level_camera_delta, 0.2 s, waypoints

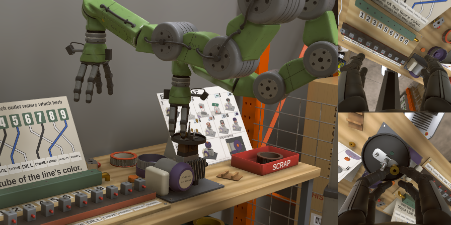R 52 442 1773, 0 100 0, -12 0 -99, 17, tips 18 -16 147, 18 17 147, -18 15 146, -18 -13 147. L -203 303 1612, 0 100 0, 31 0 95, 126, tips 18 74 147, 18 -74 147, -18 -74 147, -18 74 147. Base. Camera 635, 1 21 98, 100 -5 0

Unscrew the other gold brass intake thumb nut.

R501500494500461500483t500511495i500483493m500486494r500515494 L500500500 B500500500
